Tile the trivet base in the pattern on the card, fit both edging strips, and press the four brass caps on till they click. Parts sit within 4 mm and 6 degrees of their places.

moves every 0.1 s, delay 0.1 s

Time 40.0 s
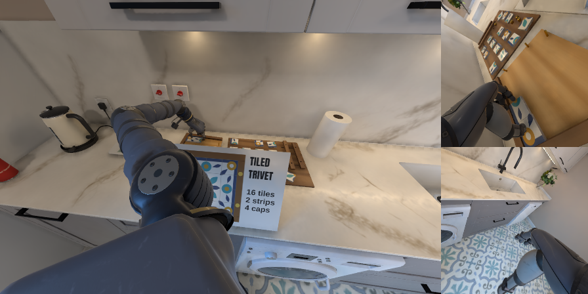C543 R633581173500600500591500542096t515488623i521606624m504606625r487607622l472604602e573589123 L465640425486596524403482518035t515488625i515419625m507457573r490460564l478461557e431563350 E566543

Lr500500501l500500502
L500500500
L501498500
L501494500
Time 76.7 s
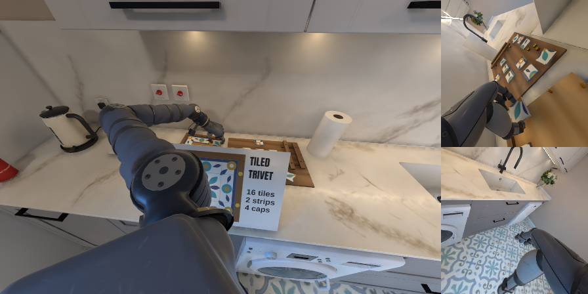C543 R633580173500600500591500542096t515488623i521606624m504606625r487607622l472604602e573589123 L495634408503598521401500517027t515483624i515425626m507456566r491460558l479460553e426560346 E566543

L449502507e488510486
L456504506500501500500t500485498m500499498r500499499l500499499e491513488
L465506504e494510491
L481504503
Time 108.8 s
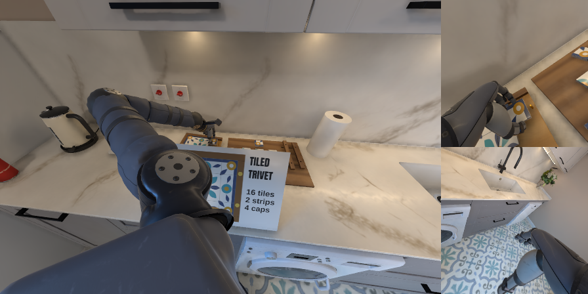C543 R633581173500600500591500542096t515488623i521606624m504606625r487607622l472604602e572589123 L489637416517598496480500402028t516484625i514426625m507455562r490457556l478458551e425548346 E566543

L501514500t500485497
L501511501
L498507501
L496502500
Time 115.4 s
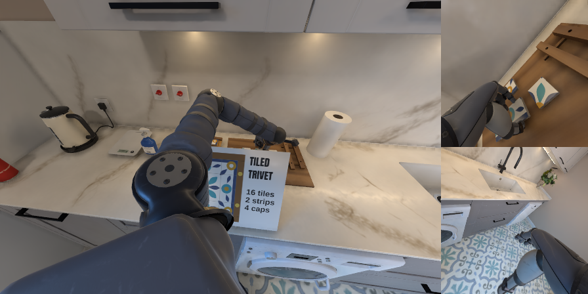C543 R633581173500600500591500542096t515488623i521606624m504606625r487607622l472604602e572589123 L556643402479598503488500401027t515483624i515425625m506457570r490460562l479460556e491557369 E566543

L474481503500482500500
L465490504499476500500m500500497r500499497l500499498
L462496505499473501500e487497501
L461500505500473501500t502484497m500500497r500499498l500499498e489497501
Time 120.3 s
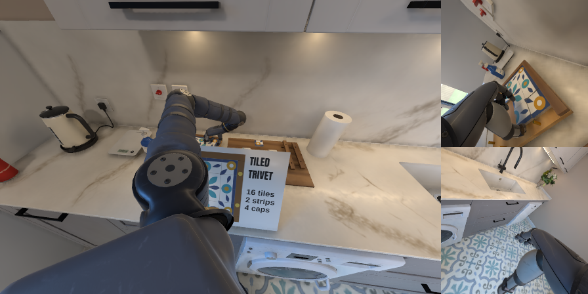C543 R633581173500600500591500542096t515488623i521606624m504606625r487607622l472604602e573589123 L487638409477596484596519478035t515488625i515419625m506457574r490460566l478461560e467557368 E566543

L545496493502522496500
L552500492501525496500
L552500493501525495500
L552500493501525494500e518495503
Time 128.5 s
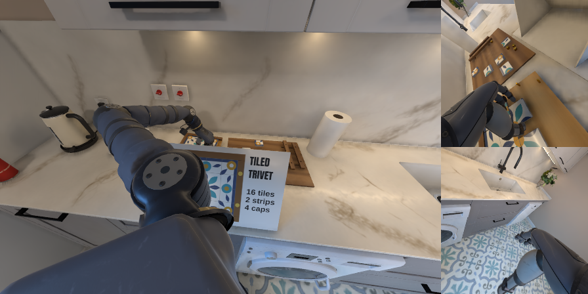C543 R633580173500600500591500542096t515488623i521606624m504606625r487607622l472604602e573589123 L479640398484599503403483519033t515486624i515421625m506455562r490458556l478458550e424559344 E566543

L482500504m500501508r500501507l500501504
L486500502m500500506r500501506
L493500501l500500502
hold
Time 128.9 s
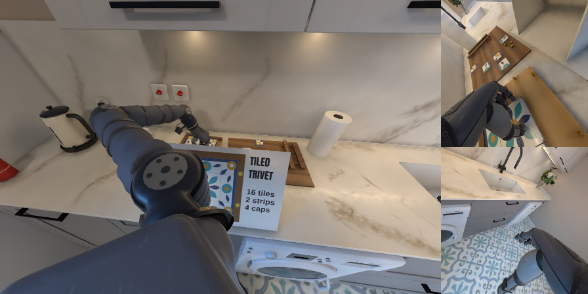C543 R633580173500600500591500542096t515488623i521606624m504606625r487607622l472604602e573589123 L472640399482598503404481519035t515488624i515419625m506456571r490460563l478459555e423559343 E566543

hold
Ll501500501
Lm500500501r500500501l501501502
L500498500m500500502l501501502
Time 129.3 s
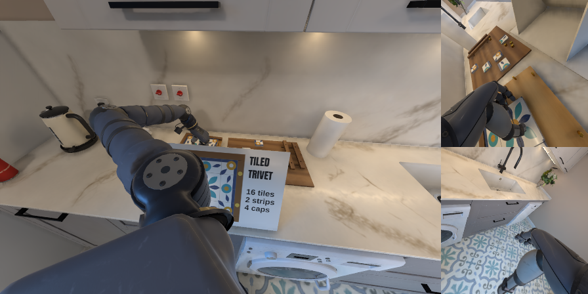C543 R633580173500600500591500542096t515488623i521606624m504606625r487607622l472604602e573589123 L472640399482598503404481519035t515488624i515419625m506456571r490460564l478460557e422559343 E566543

L502494499r500500501
L509488497r500500501l500500501
L517483495500500498500m500500501l500500501
L532487491499499496500r500500501
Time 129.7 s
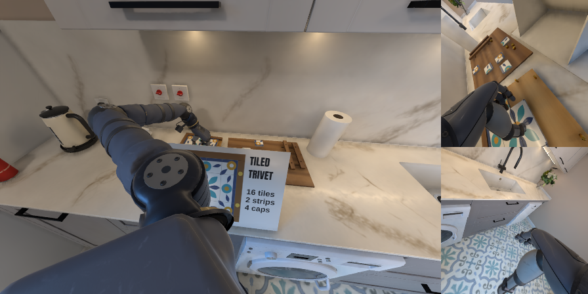C543 R633580173500600500591500542096t515488623i521606624m504606625r487607622l472604602e573589123 L475636398482598503404482519035t515488624i515419625m506456573r490460565l479461558e422558342 E566543

L545495487499498494500
L552500485499498493500
L553501484499499493500
L552504484498499493500
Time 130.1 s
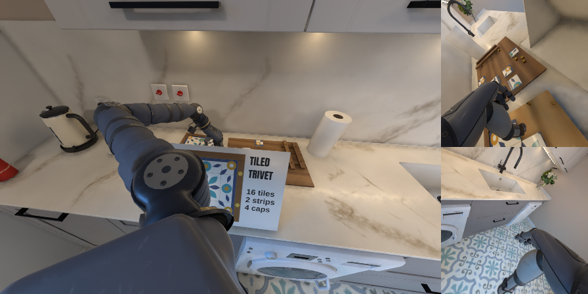C543 R633580173500600500591500542096t515488623i521606624m504606625r487607622l472604602e573589123 L494634393490600502402490517035t515488624i515419625m506456574r490460566l479461559e424558345 E566543

L550507485499498494500
L543511487499498495500
L533512490499499496500
L518508495500500497500
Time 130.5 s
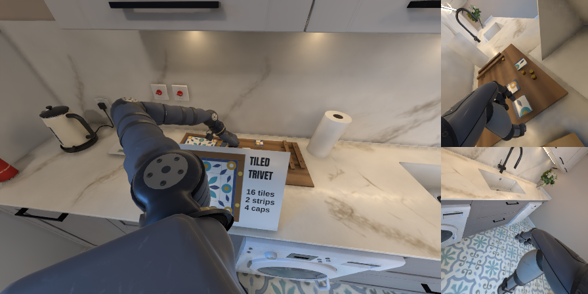C543 R633580173500600500591500542096t515488623i521606624m504606625r487607622l472604602e573589123 L514638387498600500401498515035t515488624i515419625m506456574r490460566l479461559e432558352 E566543

hold
hold
hold
L499505499
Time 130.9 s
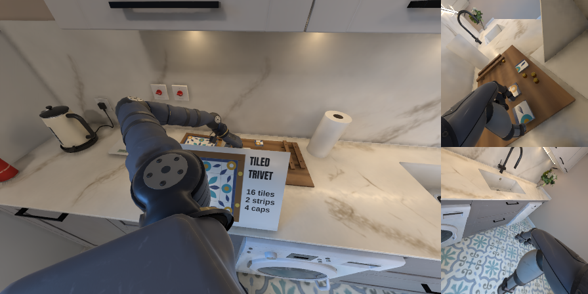C543 R633580173500600500591500542096t515488623i521606624m504606625r487607622l472604602e573589123 L517639387500600500401500515035t515488624i515419625m506456574r490460566l479461559e435558354 E566543

L500511500
L500513500
L500510501
L499506500
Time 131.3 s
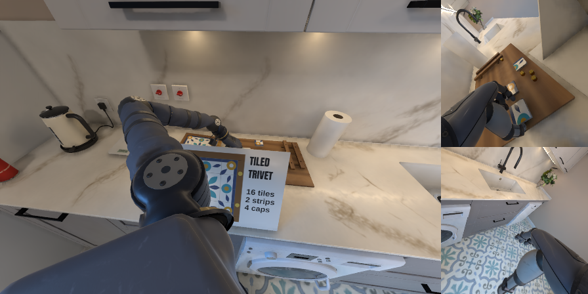C543 R633580173500600500591500542096t515488623i521606624m504606625r487607622l472604602e572589123 L517643386500600500401500515035t515488624i515419625m506456574r490460566l479461559e436558355 E566543

hold
hold
L500500500
Lt500496500i500504500
Lt500495500i500505500
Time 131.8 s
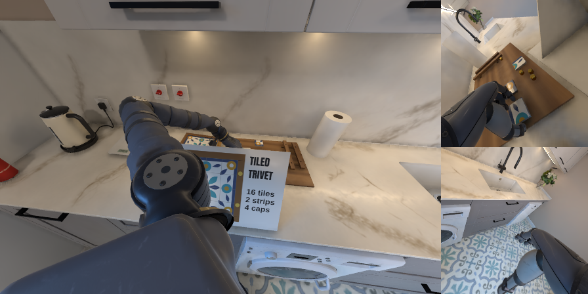C543 R633580174500600500591500542096t515488623i521606624m504606625r487607622l472604602e573589123 L517644387500600500401500515035t515488624i515419625m506456574r490460566l479461559e436558355 E566543

Lt500495500i500505500
Lt500496500i500505500
Lt500501500i500501500
Lt500496499i500506499r500500499
Lt501490498i501511498m500500497r500500497l500500498
L500500500t501485498i502514498l501500497
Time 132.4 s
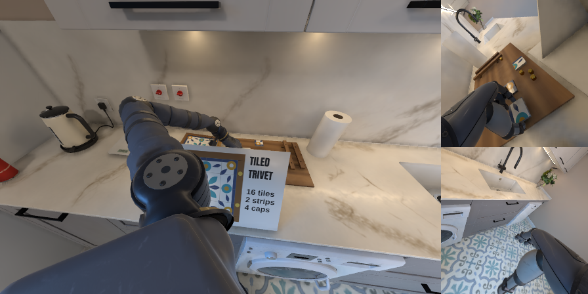C543 R633580173500600500591500542096t515488623i521606624m504606625r487607622l472604602e573589123 L517644387500600500401500515029t515484624i515423625m506456574r490460566l479461559e436558355 E566543

L500498500m500500497r500500497
L500486500t501485498i502515498m500500497r500500497l501499498e492503494
L499474500500502500500m500500497r500500497l501499498
L492474501500511500500m500500497r500500497l500500498
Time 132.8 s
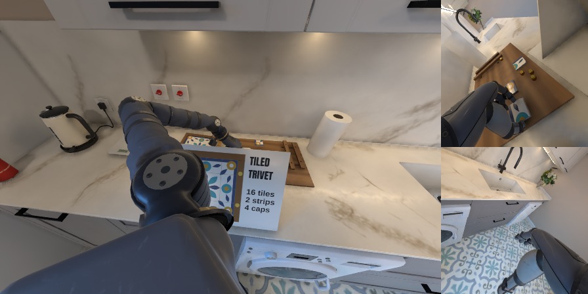C543 R633580173500600500591500542096t515488623i521606624m504606625r487607622l472604602e573589123 L517644386500600500401500515027t515482624i516424625m506456571r490460563l479461556e435558354 E566543

L485483502500522500500m500500497r500500497l500500498
L482492503500527500500
L482498503499529500500m500500497r500499498l500499498
L481500503499529500500
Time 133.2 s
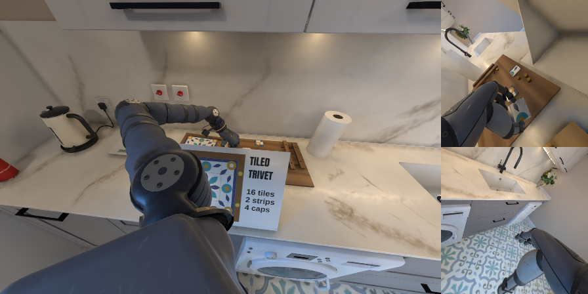C543 R633581174500600501591500542096t515488623i521606624m504606625r487607622l472604602e573589123 L512634387500600501409500540027t515482624i516425626m506456566r490460559l479460553e434559353 E566543

L481500503500529500500
L481499503500529500500m500499498r500499499l500499499
L481499503500529501500
L481500503500529501500
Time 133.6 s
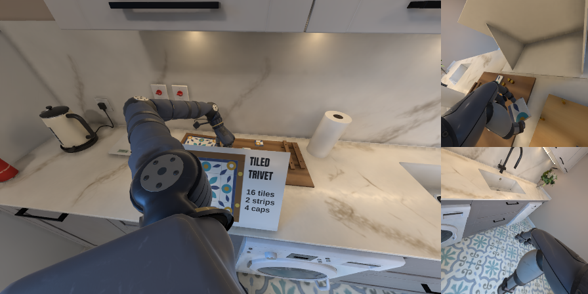C543 R633581173500600500591500542096t515488623i521606624m504606625r487607622l472604602e573589123 L504634388501600500434500575027t515482624i516425626m506456564r490459557l478459552e439558357 E566543

L481501503500529501500r499499499
L480501503500529501500
L480501503500529500500
L479502503500529500500
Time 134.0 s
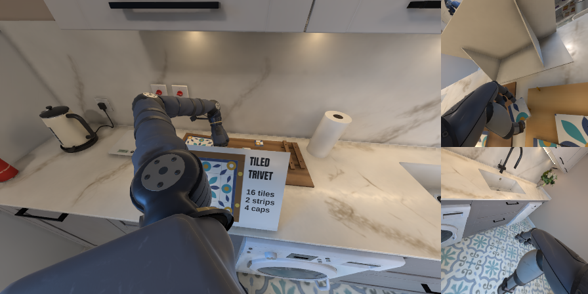C543 R633581173500600500591500542096t515488623i521606624m504606625r487607622l472604602e572589123 L495634389500600500471500596027t515482624i516425626m506455563r490458556l478458551e445557360 E566543

L479503503500528501500
L481504503500524501500
L485504503500519501500
L492502501500511500500
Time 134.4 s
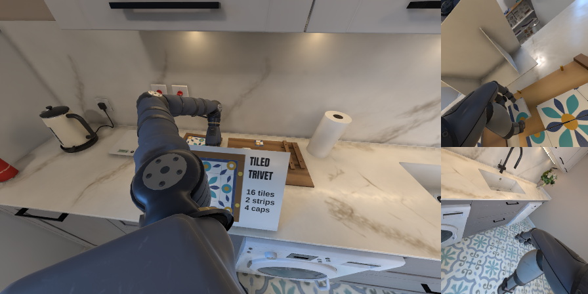C543 R633581173500600500591500542096t515488623i521606624m504606625r487607622l472604602e573589123 L487635391500600500507500600027t515482624i516425626m506455563r490458556l478458551e447557361 E566543

L497500500500504500500
hold
L500500500
L501501500
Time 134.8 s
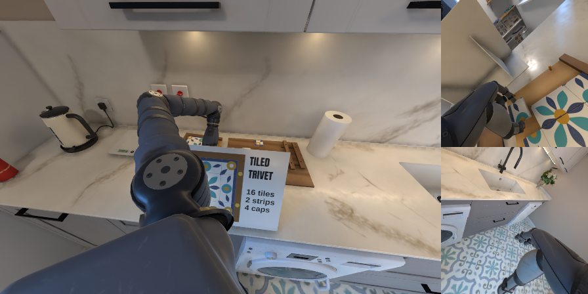C543 R633581173500600500591500542096t515488623i521606624m504606625r487607622l472604602e573589123 L484636391500600500520500598027t515482624i516425626m506455563r490458556l478458551e447557361 E566543

L501507500
L501513500500499500500
L501514501
L500511501500499500500
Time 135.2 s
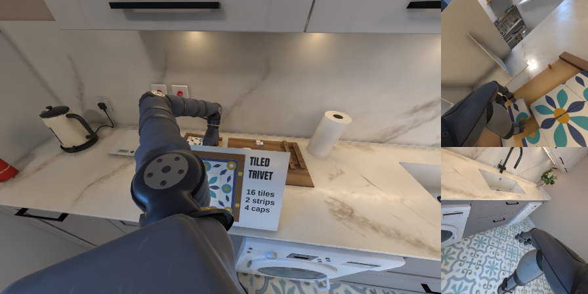C543 R633581173500600500591500542096t515488623i521606624m504606625r487607622l472604602e573589123 L485639391500600500520500598027t515482624i516425626m506455563r490458556l478458551e449557362 E566543

L498506500
L497502500
hold
hold
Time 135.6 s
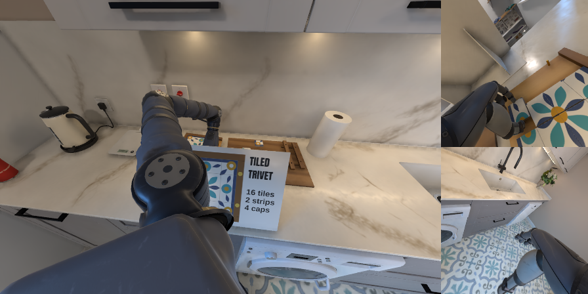C543 R633581173500600500591500542096t515488623i521606624m504606625r487607622l472604602e572589123 L484642391500600500519500598027t515482624i516425626m506455563r490458556l478458551e450557363 E566543

hold
L500499500502500500500t502489498i501511498r500499499
L500499499504500499500t501496500i500504500r500499500
L499497498506500498500t500501500i500499500r500501500
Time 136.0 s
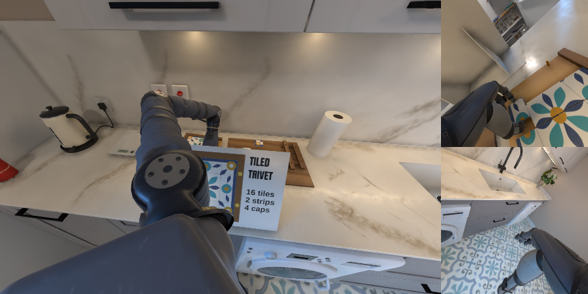C543 R633581173500600500591500542096t515488623i521606624m504606625r487607622l472604602e572589123 L484642391500600501519499598027t515482624i516424625m506455563r490458556l478458551e450557362 E566543

L499496498509500498500t499502500i500498500r500501500
L499496497511500498500t499503500i500497500
L499496498510500498500t500504500i500496500
L501497506506500499500m500501505r500501502l501502502
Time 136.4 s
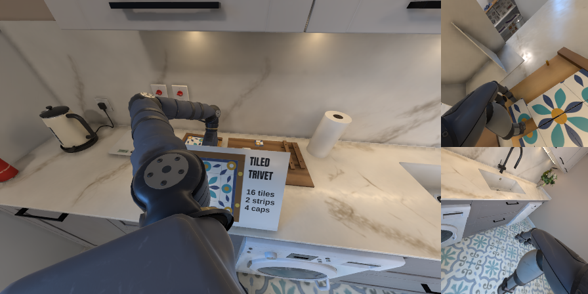C543 R633581173500600500591500542096t515488623i521606624m504606625r487607622l472604602e573589123 L484641391503599515519485597032t515485624i516422626m506455563r490458556l478458551e442557359 E566543

L504499515t500502500m500501506r500501506l501503503
L504500517m500500506r500501505l500502505
L503500513500500500500m500500506
L501500507r500500502l500500503
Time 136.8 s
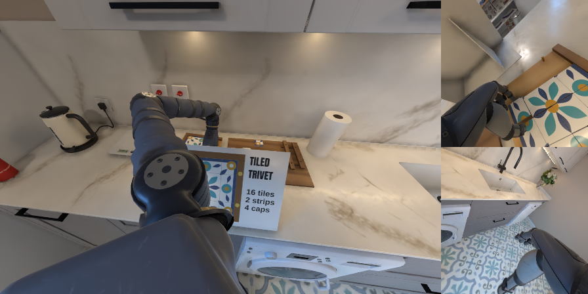C543 R633581173500600500591500542096t515488623i521606624m504606625r487607622l472604602e572589123 L484640396503598518519482596035t515488624i515419626m506456569r490460561l478461555e443557359 E566543

Lr500500502
Lr500500502l501500502
hold
Lr500500502
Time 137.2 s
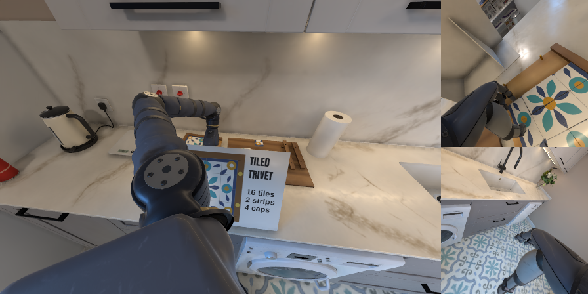C543 R633581174500600500591500542096t515488623i521606624m504606625r487607622l472604602e573589123 L485640398504598518519481596036t515488624i515418626m506456573r490460564l479461558e444557360 E566543

L500498499m500500501l500500501
L501494499500499500500
L505487500500496499500
L511483503499492499500m500500501
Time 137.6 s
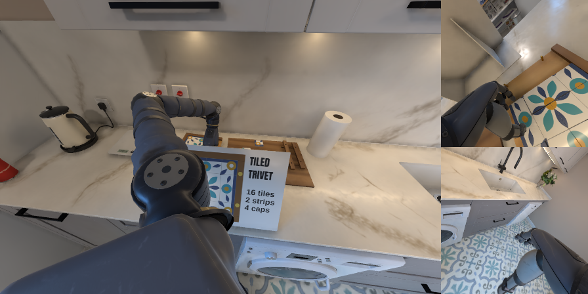C543 R633581173500600500591500542096t515488623i521606624m504606625r487607622l472604602e573589123 L485638397503598519518481597036t515488624i515418626m506456573r490460565l478461559e444557359 E566543

L523488507498485498500r500500501
L533496511497478497500
L537500512497474497500
L538500512498474497500
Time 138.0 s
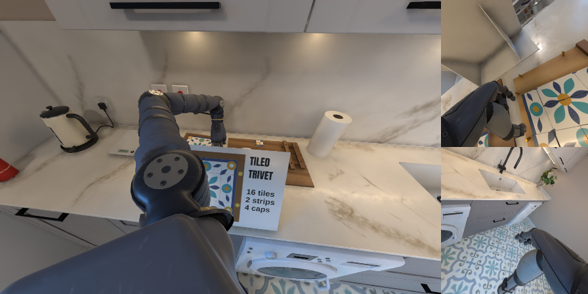C543 R633581174500600500591500542096t515488623i521606624m504606625r487607622l472604602e573589123 L494634400503599517497483599036t515488624i515418626m506456574r490460566l478461559e448556362 E566543

L538500511498474496500
L537500510498474496500
L537499511499474496500
L537500512500474495500
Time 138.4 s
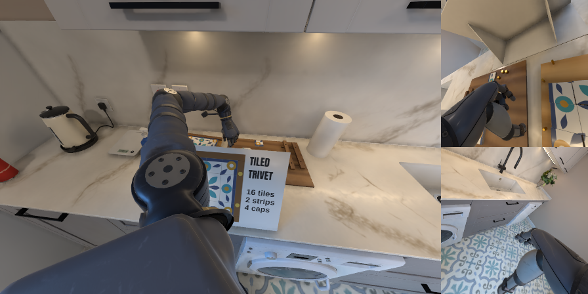C543 R633581173500600500591500542096t515488623i521606624m504606625r487607622l472604602e573589123 L512634406501599513455489588036t515488624i515418626m506456574r490460566l478461559e458556366 E566543

L537500511500474495500
Re500500500 L537500511501474495500e509497502
L537500511501474495500
L537499511502474495500
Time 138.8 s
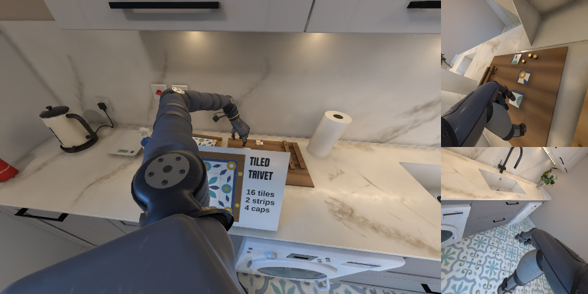C543 R633581173500600500591500542096t515488623i521606624m504606625r487607622l472604602e573589123 L528635411502599514424492565036t515488624i515418626m506456574r490460566l478461559e463556367 E566543

L536500510502473496500
L538500510502474495500
L539503511503474495500
L540507512503475496500
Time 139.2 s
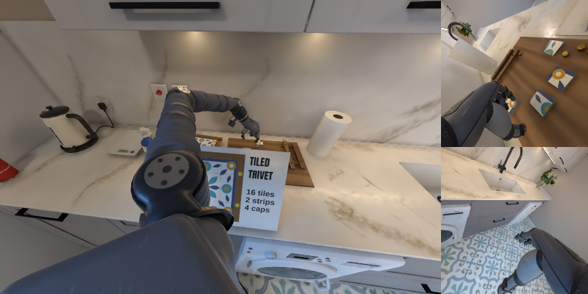C543 R633581173500600500591500542096t515488623i521606624m504606625r487607622l472604602e573589123 L544635416502599517405497531036t515488624i515418626m506456574r490460566l478461559e467556368 E566543

L536511510503480497500
L529513508503485498500
L516509504502492499500
hold
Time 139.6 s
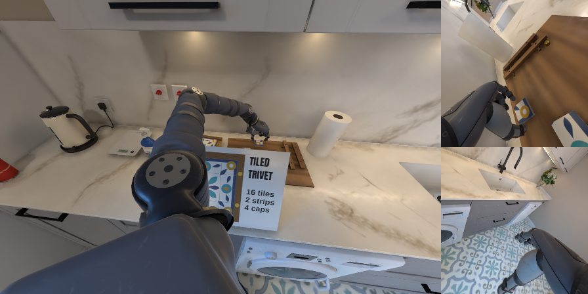C543 R633581173500600500591500542096t515488623i521606624m504606625r487607622l472604602e572589123 L556639420501598520400500505036t515488624i515418626m506456574r490460566l478461559e477557369 E566543

L499500500
hold
L500501500
L500506500
